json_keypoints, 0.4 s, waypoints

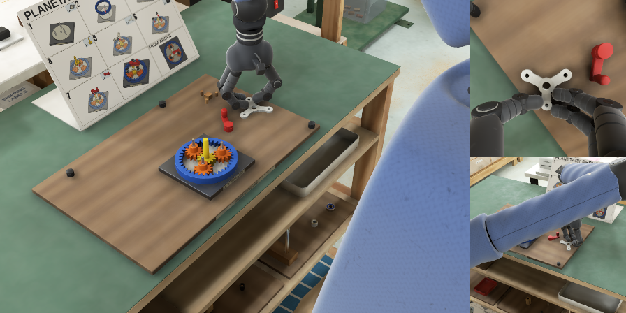R 712 -266 16, 0 0 -100, 48 88 0, 12, tips 0 -18 159, 15 16 160, -15 16 160. Camera -186 630 927, 55 -52 -65, -69 -72 -2
{"arm": {"points": [711.6, -265.6, 136.1, 704.3, -279.7, 16.1, 719.7, -251.9, 16.1], "thumb": [0.0, -18.3, 158.7], "index": [15.2, 16.1, 160.2], "middle": [-15.2, 15.8, 160.3]}}

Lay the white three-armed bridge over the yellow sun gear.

{"arm": {"points": [707.3, -251.0, 161.3, 702.8, -259.9, 41.3, 712.0, -242.1, 41.3], "thumb": [0.0, -3.7, 150.0], "index": [15.2, 4.1, 153.8], "middle": [-15.2, 2.8, 153.9]}}
